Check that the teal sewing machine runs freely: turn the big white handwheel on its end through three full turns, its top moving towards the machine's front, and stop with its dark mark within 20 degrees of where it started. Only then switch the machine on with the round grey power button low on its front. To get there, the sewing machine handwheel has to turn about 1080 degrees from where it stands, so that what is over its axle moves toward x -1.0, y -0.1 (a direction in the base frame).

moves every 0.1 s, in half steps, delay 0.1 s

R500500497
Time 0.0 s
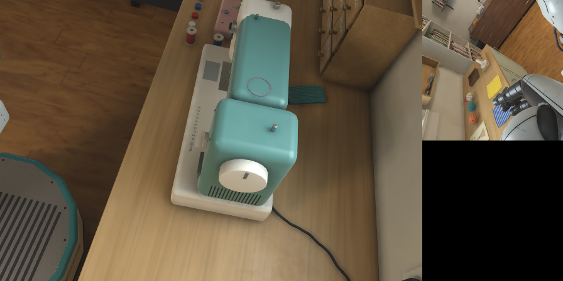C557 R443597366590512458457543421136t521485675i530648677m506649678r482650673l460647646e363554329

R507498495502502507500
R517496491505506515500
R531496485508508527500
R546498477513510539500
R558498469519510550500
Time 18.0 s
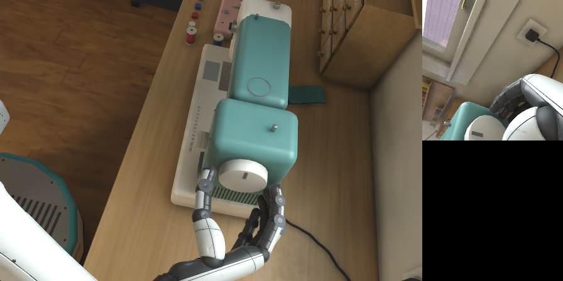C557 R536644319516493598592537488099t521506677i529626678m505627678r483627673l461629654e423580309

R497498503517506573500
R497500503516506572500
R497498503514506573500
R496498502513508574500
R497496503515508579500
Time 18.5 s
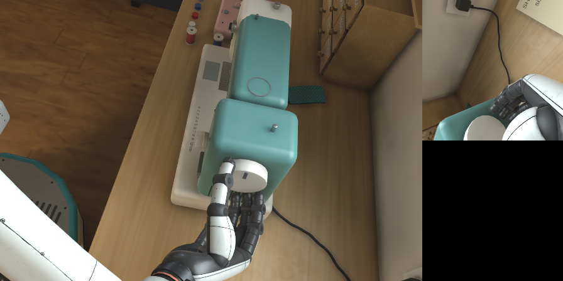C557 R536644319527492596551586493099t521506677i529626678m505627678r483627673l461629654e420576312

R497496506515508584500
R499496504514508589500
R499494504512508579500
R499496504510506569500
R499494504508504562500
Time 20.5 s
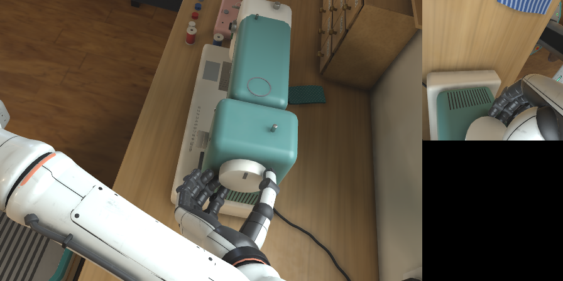C557 R536644320536520591436577508079t522515677i529616678m505616678r483614673l461617655e438597309

R497500500499496469500t501515499i500492500m501495499
R497502500495496452500t500513499m501494499r500497500l500496500
R497502500493496439500t500509500i500494500m500495500
R499502499492494435500t500505500i500496500m500496500
R499502499488492427500t500504500i500497500
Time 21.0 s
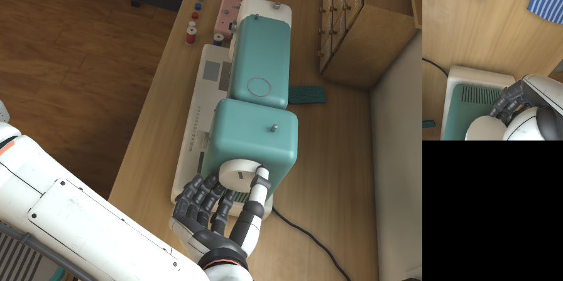C557 R536644320538508592467594505077t521516677i530615678m506615678r483609673l461611655e430585311

R499500499487492417500t501504500m500497500
R499498499485492413500t501503500i500498500
R500498500482494419500
R499496499483494424500
R499494499483494424500t499502500
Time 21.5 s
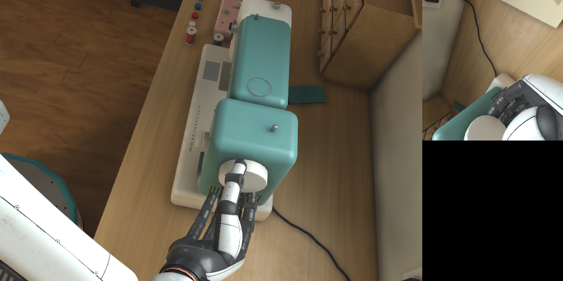C557 R536644320528493596542591495078t522515677i530615678m505615678r483609673l461611655e421576312

R499496499483496424500m500497499
R499494499481496426500
R497494500480498427500t500503500
R497494500483498427500i499496500
R496494499481498426500t500504500
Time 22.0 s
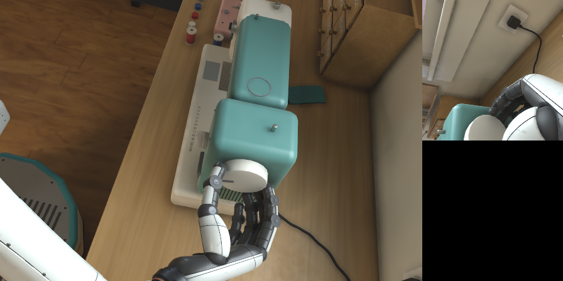C557 R536644320516495599591539487079t521515677i530616678m505615678r483609673l461611655e423580309

R496494499481500426500m501496499
R494494500481502423500i500496500
R493494499480504422500t501503500
R493496499480504422500
R493496499483504424500
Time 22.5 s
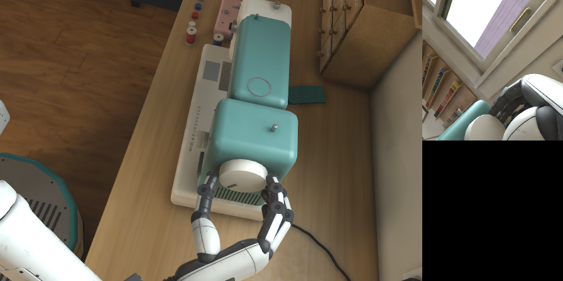C557 R536644320515504599594467487078t521516677i529616678m506616678r483609673l461611655e430590305

R493498499486504433500
R494500500491502445500
R494500500496500469500
R497498500
R497498500
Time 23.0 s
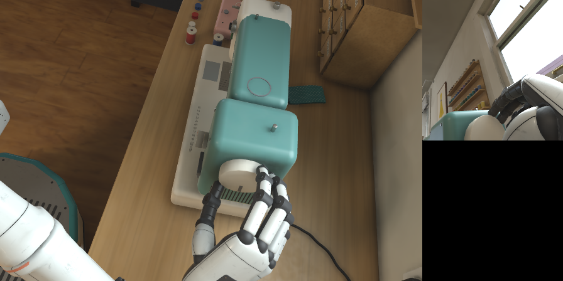C557 R535644320522507597562422492078t522516677i530615678m506615678r483609673l461611655e437602302

hold
Rt501502500i500498500m500498500
Rt500501500i500499500m500499500
Rt500499500i500501500m500501500r500501500l500501500
R497498500501500501500t500498500i500502500m500501500r500502500l500502500
R497498500500500506500t500498500i500502500m500502500r500503500l500503500
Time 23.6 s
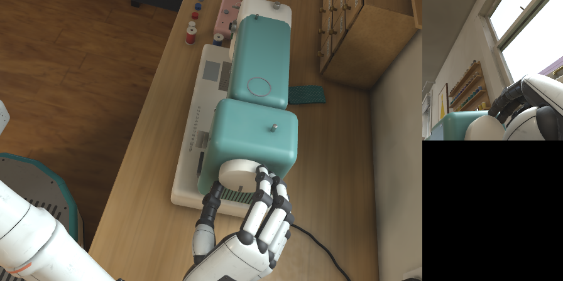C557 R535643320521506598562422491080t521515677i530616678m506616678r483609673l461611655e437603302

R499498499502498515500t500497500i500503500m500503500r500503500l500503500
R500496497508498529500t500494500i500507500m500507500r500509500l500509500
R501498499514496553500t500493500i500509500m500509500r500516500l500514500
R500498500517494570500l501510500
R501498499519496574500
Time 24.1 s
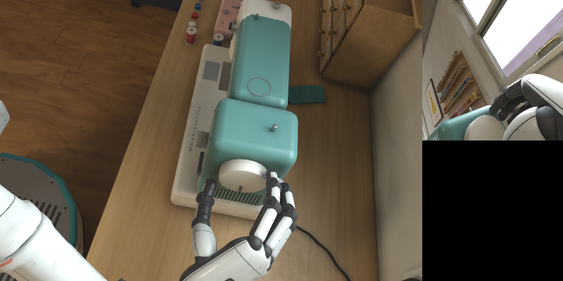C557 R535644319516504599584446489096t521507677i530625678m506625678r483624673l460627655e435597303

R501498499519500577500l500502499
R500500500517500576500
R499500499520502576500
R500500500519502574500
R499498501517504573500l500499500
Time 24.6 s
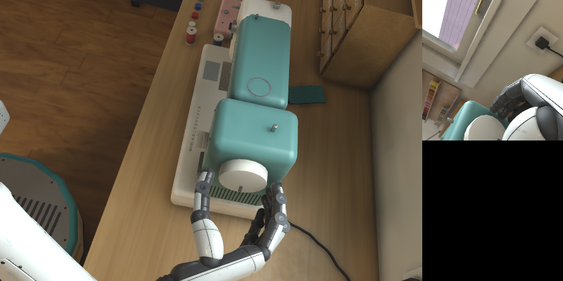C557 R536644319514494599597519487099t521506677i530627678m506627678r483627673l461629654e426584306

R497498503516504572500
R497500503516504572500l500501500
R499500501516506572500
R496498502516508574500
R496496502516508574500
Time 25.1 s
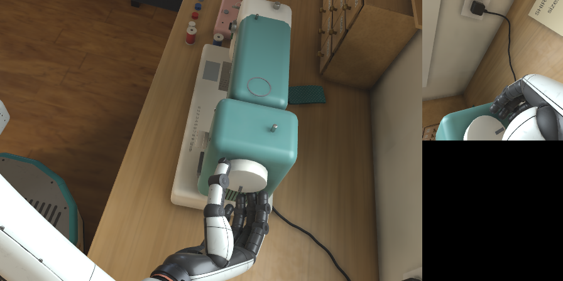C557 R536644319527491596555583492099t521506677i530627678m506627678r483628673l461630654e420576312

R497498503514506576500
R497498506513506583500
R497496506513508586500
R499494504512508584500
R499494504510506575500
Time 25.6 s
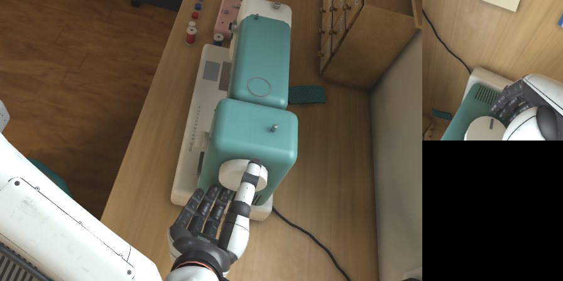C557 R536644319538504592487599501099t521506677i530627678m506627678r483628673l461630654e424578313

R500494506508506568500
R500496506508504553500
R502498504507502539500
R502498504505500518500
R500498506504498504500
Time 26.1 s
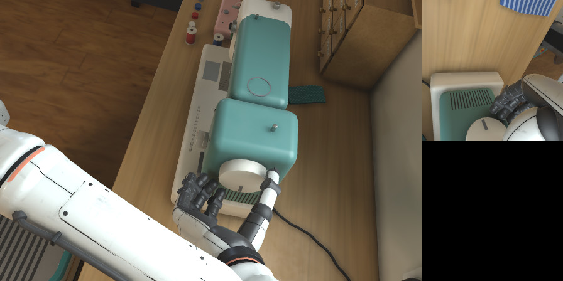C557 R536644319538521590438578508099t521506677i530627678m506627678r483628673l461630654e436594310

hold
hold
Rt500503500i500498500m500496500r500496500l500493501
R497498500t500508500i500492500m500491500r500491500l500492501
R497498500500498497500t500511500i500489500m500489500r500489500l500494500
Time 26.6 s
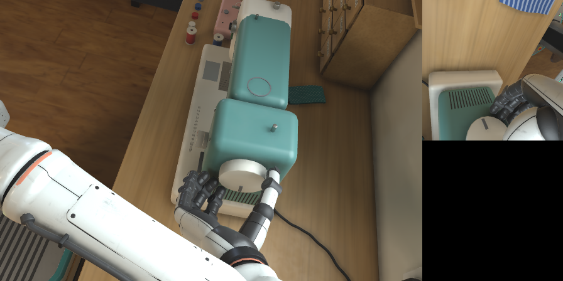C557 R536644320537519591438578509096t521508677i530625678m506624678r483625673l461625655e438596309

Ri500496500m500495500r500495500l500496500
R499498501500500497500t500503500i500496500m500497500r500497500
Rt500502500i500498500r500495500l500495500
Rt501511499i500494499m500496499
R497498500498500496500t501520498i500491499m500495499
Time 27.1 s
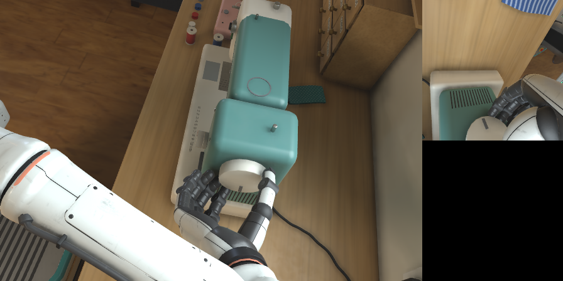C557 R536644320537519591439579508079t522515677i530616678m506616678r483614673l461617655e437596309

R497500500498498482500t500517499
R496502499497496465500t500515499i500491500m500493499r500497500l500497500
R496502499495494446500t500510499i500493500m500494499r500496500l500496500
R496502499492492432500t500508500i500495500m500495500
R497502500490492425500t499506500i500497500m500496500
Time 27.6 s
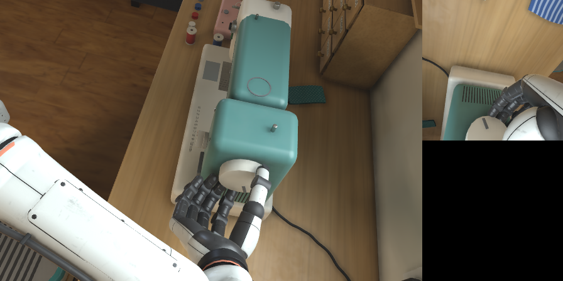C557 R536644320537508593468595505077t522516677i530615678m506615678r483609673l461612655e431587311

R499500499488492421500t499504500i500498500m500497500
R499500499487492417500t499503500
R499498499484494417500i500499500
R499496499481496423500t499502500m500498500
R497496500483496427500
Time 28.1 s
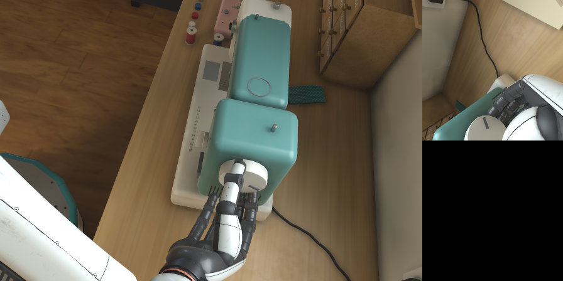C557 R536644320526492596551586493079t522515677i530616678m506615679r483609673l461612655e421576312

R497496500483494427500t499503500i500498500m500497499
R499496499481496426500t499504500i499497500
R499494499483498427500i499496500
R497494500483498427500
R497494500481498426500
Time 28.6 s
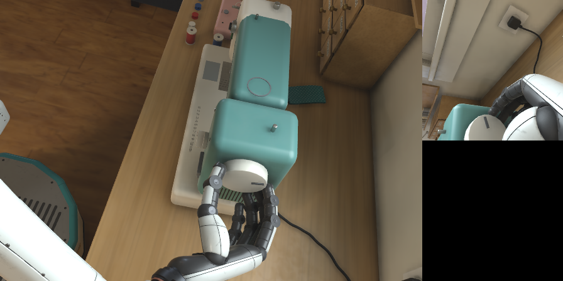C557 R536644320515495599594532487078t521516677i529616678m505616679r483609673l461612655e424581308

R496494499480500424500
R494494500480502424500
R494494500480502424500
R494494500481502426500m501496499
R493496499481504423500t502504500
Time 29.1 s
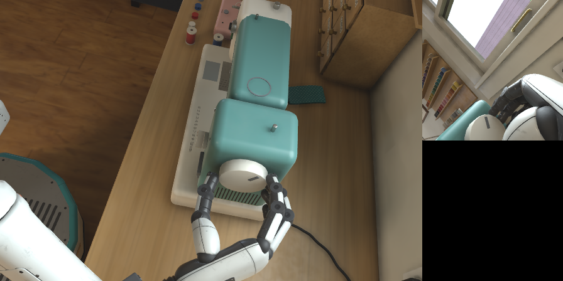C557 R536643320515504599593466487078t520516677i529616678m505616679r483609673l461612655e430589305

R493498499486504427500
R494498500487504434500
R494498500492502455500
R494498500498500479500
hold
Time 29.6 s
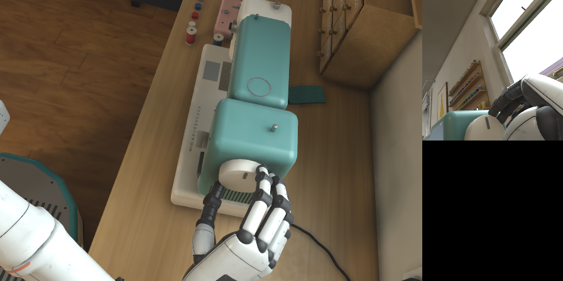C557 R535644320522507597560420492078t521516677i529615678m506615678r483609673l461612655e437602302

hold
Rt501504500i500498500m500497500
Rt500501500i500499500m500499500
R497498500501500501500t500499500i500501500m500501500r500501500l500501500
R499498499502500504500t500498500i500501500m500501500r500502500l500502500
R499498499503498514500t500498500i500502500m500502500r500503500l500503500
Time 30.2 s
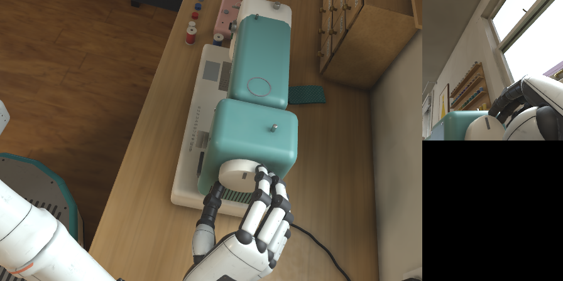C557 R535644320522506597560420492080t521515677i529616678m506616678r483609673l461612655e438603302

R499498499505498527500t500497500i500503500m500503500r500503500l500503500
R499498499512496549500t500495500i500506500m500507500r500507500l500506500
R501496499517494567500t501493500i500509500m500509500r500515500l500515499
R501498499520496576500r500514500
R501500499520498578500
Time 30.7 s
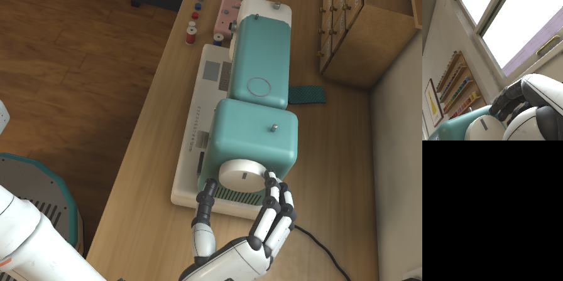C557 R535643319516504599584447489093t521509677i529623678m506624678r483619673l461623655e434596303

R500500500519500577500
R500500500517500576500
R500500500517502573500i501500500
R500500500517504573500
R499498501517504573500
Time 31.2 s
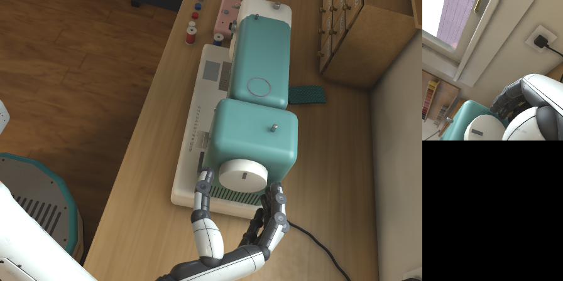C557 R536644319514494599597520487100t521506677i529627678m506627678r483627673l461630654e425583307

R497500503517504573500
R497500503516506572500
R496498502514506573500
R496496502514506576500
R497498503516508577500
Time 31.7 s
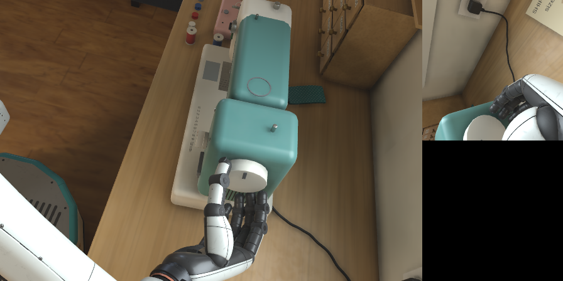C557 R536644319525491596559580492100t521506677i530627678m506627678r483627673l461630654e420576312

R499498504513508580500
R499496504513508586500
R497494503512508582500
R497494506510508575500
R500494506510506572500
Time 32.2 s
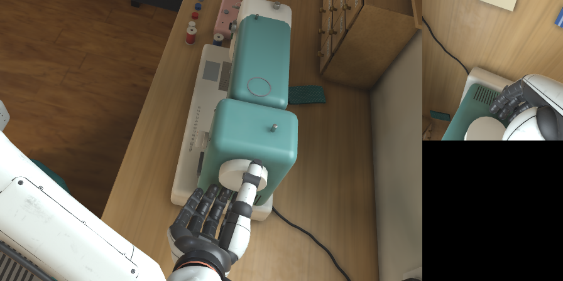C557 R536644319538505592484599502100t521506677i530627678m506627678r483627673l461630654e426580312

R502496504508504559500
R502498504508502545500
R500496506505500524500
R500498506505498507500
hold
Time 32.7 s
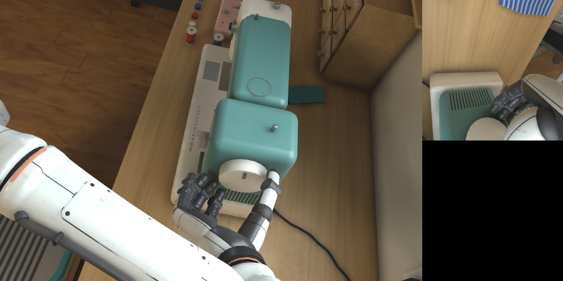C557 R536644319538521590438578508100t521506677i530627678m506627678r483627673l461630654e437595310

hold
Ri500499500m500498500r500498500l500494501
Rt500506500i500494500m500492500r500493500l500492501
R497498500500500497500t500510500i500489500m500489500r500489500l500493501
Rt500510500m500495500r500495500l500495500
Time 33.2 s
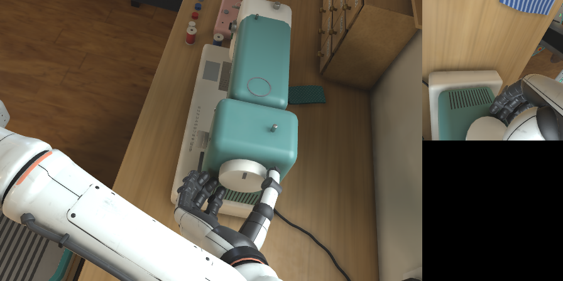C557 R536644320537519591438578508091t522509677i530622678m506621678r483622673l461622655e438596309

R497498500500500497500t500502500i500496500m500496500r500496500l500497500
Rt500498500i499500500m500499500r500497500l500498500
Rt500507499i500496499m500497499r500494500l500496500
R499498501501500496500t500518498i500491499m500495498r500499500l500501500
R499500501499498480500t501523498i500488499m500493499r500496500l500497500
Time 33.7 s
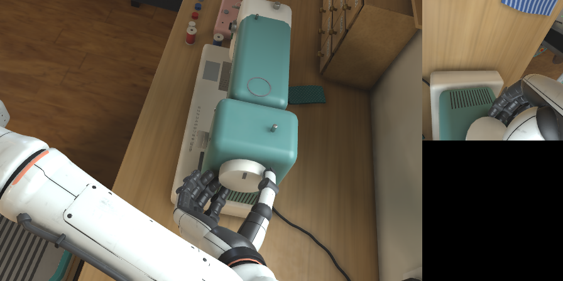C557 R536644320537519591440579508078t522516677i530615678m506616678r483614673l461616655e437595309

R497502500497496465500t501516499i499491500m500495500
R494502500494494448500t501514499m500494500r500494500l500494500
R497502500492492432500t501510499i500494499m500495499
R497502500490492425500t500507500i500495500
R497500500488492421500t499506500i500496500m500497500
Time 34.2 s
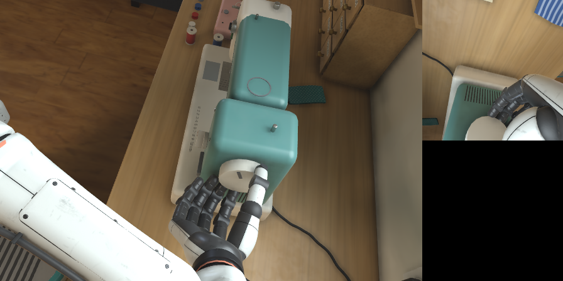C557 R536644320537506593475597504077t522516677i530614678m506614678r483608673l461612655e429583311

R499498499487492417500t499504500i500497500m500498500
R500498500484492417500t498503500i500498500
R497498500484494423500
R497496500484496426500t498502500
R497494500481496426500
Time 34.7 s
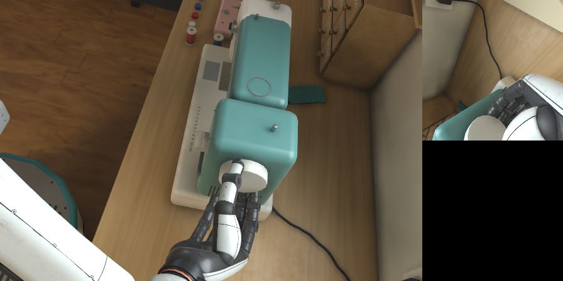C557 R536644320525492596550587494079t522515677i530615678m506615678r483608673l461611655e421576312

R497494500481496426500t499502500
R497494500481496426500t500503500
R497494500481498426500i499496500
R497492500481498426500
R494494500481500426500t501503500
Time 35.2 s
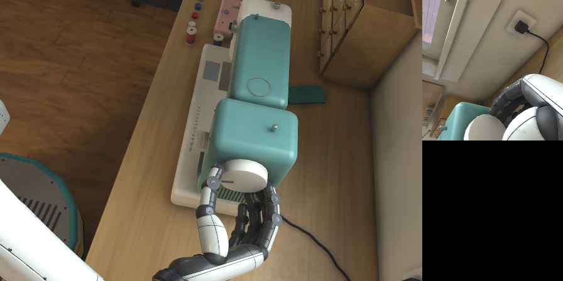C557 R536644320515496599596524487079t521516677i530616678m506615679r483608673l461611655e425582307

R494494500480502424500
R494494500481502426500
R494494500481502423500
R493496502483504421500
R492496500484504428500i500495500
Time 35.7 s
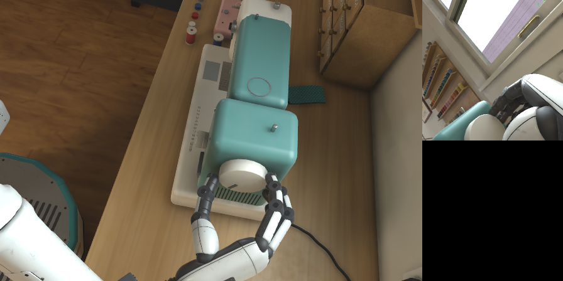C557 R536644320516505599590457488078t521516677i529616678m505616679r483608673l461611655e432592304

R494498500487504437500
R494498500493502461500
R497500500499498486500
R497498500503498497500i500497499
Rt501502499
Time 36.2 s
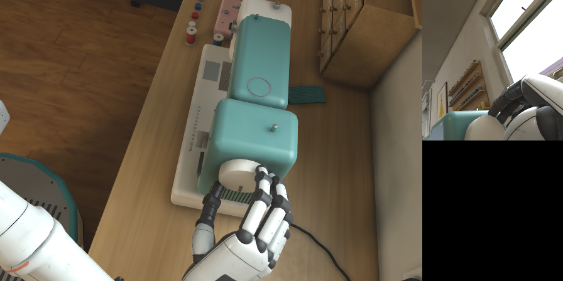C557 R535643320522507597561421492078t521516677i529615678m506615678r483608673l461611655e437602302

Rt501502500i500498500
Rt500501500i500499500m500499500
Rt500500501i500500501m500501500
R497498500500500503500t500499500i500501500m500501500r500501500l500501500
Rt500498500i500502500m500502500r500503500l500503500
R500498500503498511500t500497500i500503500m500502500r500504500l500504500
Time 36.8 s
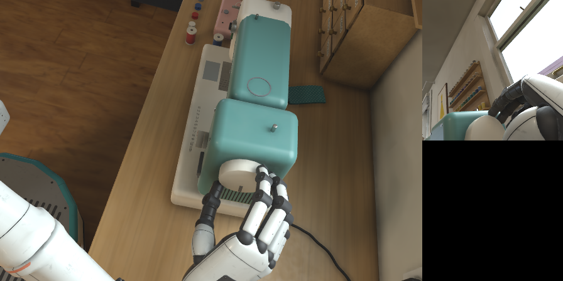C557 R535643320522506597562422491081t521514677i529616678m506617679r483609673l461613655e437602302

R500498500507498525500t500495500i500505500m500505500r500506500l500505500
R500498497510496545500t500492500i500509500m500510500r500515500l501511500
R500498497515494563500t500494500r500515500l501511500
R501498499519496574500t500497500
R500498500519498577500m500501500l500503499
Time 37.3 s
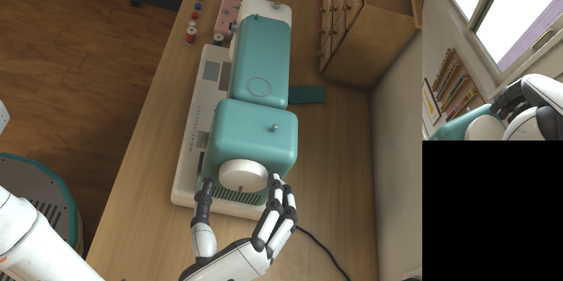C557 R535644319515503599588454488099t521506677i530626678m505627679r483626673l461626655e434596303

R500498500519500577500l499503499
R500500500517502576500
R500500500519502574500
R500500500517502573500
R499500501517504573500
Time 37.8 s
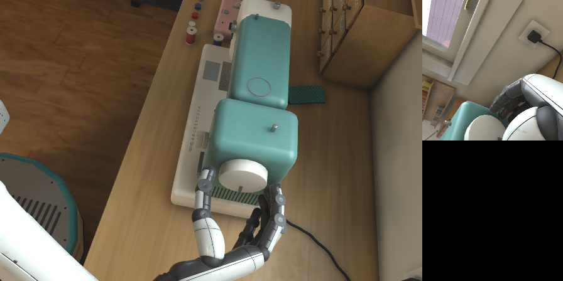C557 R536644319516493599593535488100t521506677i530626678m505627679r483627673l461630654e424581308

R497498503517506573500
R496500502516506574500
R496498502516506572500
R497498503514506573500
R497498503514508576500
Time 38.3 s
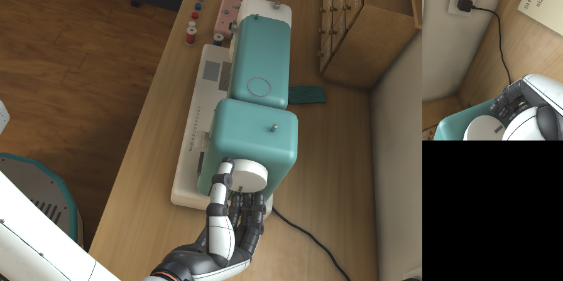C557 R536644319527491596552585493100t521506677i530626678m505627679r483627673l461630654e420576312

R497496503515508579500
R497494506513508580500
R499496504512508582500
R499494504510506580500
R499496504509506573500
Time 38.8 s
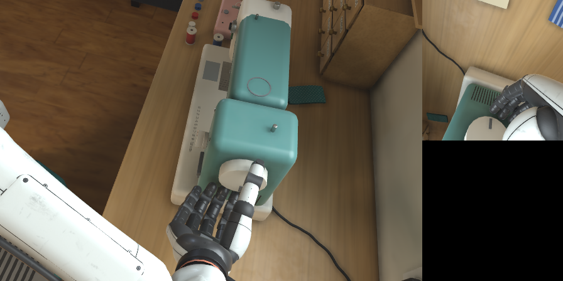C557 R536644319539509592470595503100t521506677i530626678m505627679r483627673l461630654e428583312

R500496506510504560500
R502496507507502537500
hold
hold
hold
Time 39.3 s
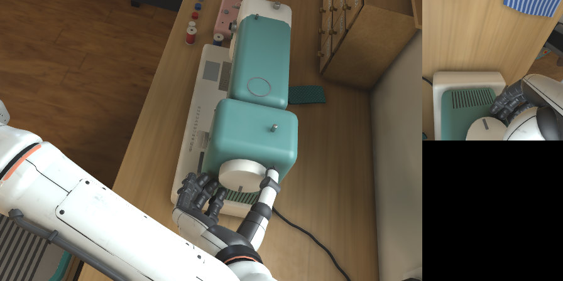C557 R536644320538519590442581507100t521506677i530626678m505627679r483627673l461630654e436593310

Rm500499500r500499500l500497501
R497498500501498499500t500505500i500495500m500494500r500494500l500492501
Rt500510500i500489500m500488500r500489500
R499498501501500499500t500510500m500495500r500495500l500495500
R499498501500500497500t500503500i500496500m500495500r500495500l500497500
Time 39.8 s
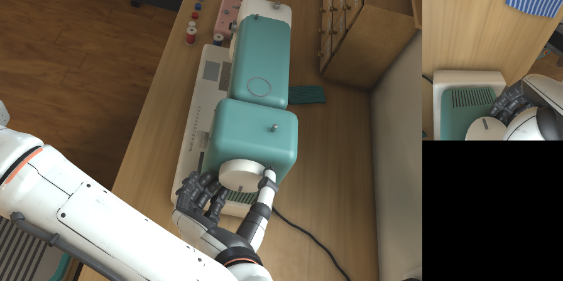C557 R536644320537517591443582508082t521514677i529617678m506618679r483618673l461621655e436593310

Rt500497500m500499500l500497500
R497498500500500497500t500507500i500496500m500496499r500494500l500495500
R497500500500500494500t501519498i500490499m500494498r500499500l501500500
R497500500499498480500t501525497i500487498m500493498r500496500l500497500
R497500500496496461500t501519498i500489499m500495499
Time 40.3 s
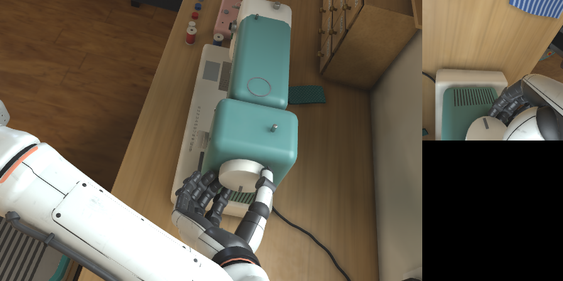C557 R536644320538515591447584508077t521516677i529615678m505615677r483614673l461617655e435592310

R497502500493492439500t501516499m500494500r500494500l500494500
R499502499490492425500t500511499i500492500m500495500
R499502499488492418500t500506500i500495500m500496500l500498500
R499500499485492416500t500505500i500496500m500497500
R499498499485492419500t500503500i500497500m500498500
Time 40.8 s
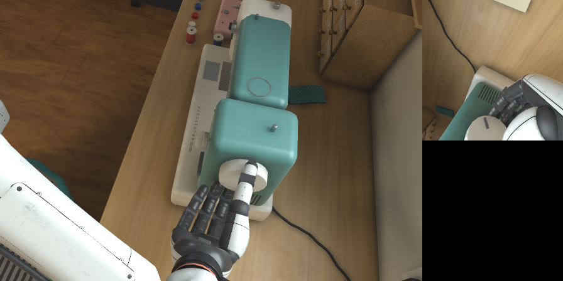C557 R536644320533497594510600499078t522516677i530615678m505614678r483608673l461611655e425579312

R499498499484494423500t500502500
R500496500483494424500i500497500
R499494501481494426500t499502500
R497494500481496426500
R497494500483498427500
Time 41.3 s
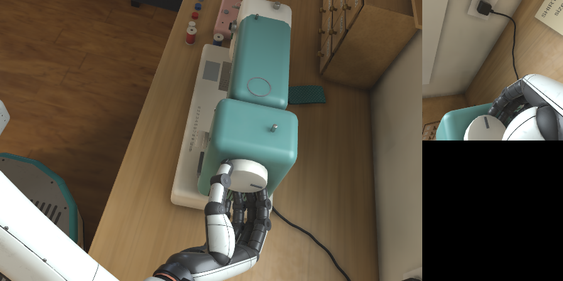C557 R536644320520492598575566490079t522515677i530616678m505615679r483608673l461611655e421577311

R497494500483498424500
R497494500481498426500t501502500m501497499
R496494502480498424500
R494494500480500422500i499496500
R494494500480502422500t501503500
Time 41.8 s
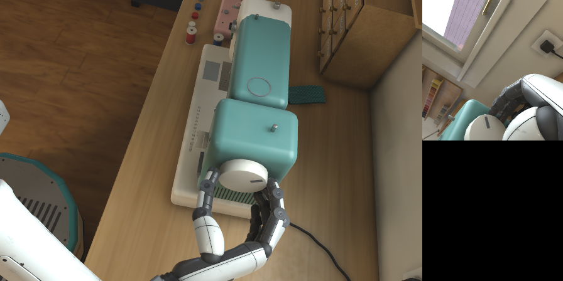C557 R536644320513500599599498487079t521516677i530616678m506616678r483608673l461611655e426584307

R493496502481504423500t501504500i499495500m500496499
R492496500481504420500
R493498502483504424500
R493498502486504433500
R494498500491502448500
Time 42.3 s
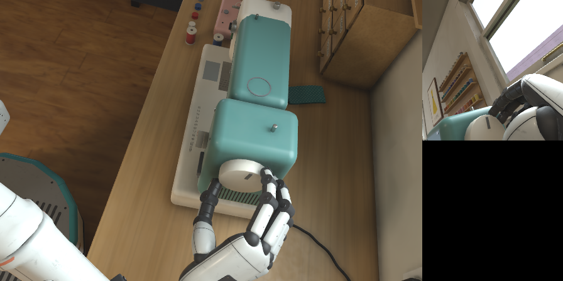C557 R535644320521508598571430490078t521516677i529616678m505615678r483608673l461611655e435597303

R497498500497500473500
R497498500
hold
hold
Rt501503500i500498500m500498500
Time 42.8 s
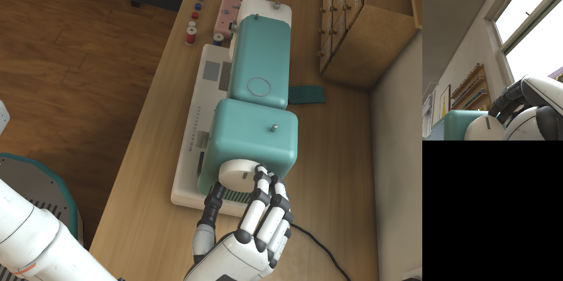C557 R535644320523506597557418492078t521515677i529615678m506615678r483608673l461611655e438604302

Rt500501500i500499500m500499500
R496498499t500499500i500501500m500501500r500501500l500501500
R494498497t500498500i500502500m500502500r500502500l500502500
R485498489t500498500i500502500m500502500r500503500l500503500
R475502480t500497500i500502500m500502500r500503500l500503500
R458510472496504502500t500494500i500507500m500507500r500509500l500509500
R442518468495506506500t501490500i500511500m500512500r500518500l501514499
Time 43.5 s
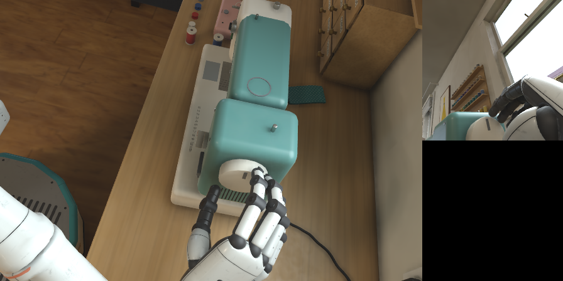C557 R531644317523506597557418492085t521512677i529619678m505619678r483612673l461615655e435602300

R424530471492510509500t501493500m500509500r500516500l501511499
R414542478489514512500i501504500
R413550491486516515500l500504499
R417556502484516518500
R417562511482518519500
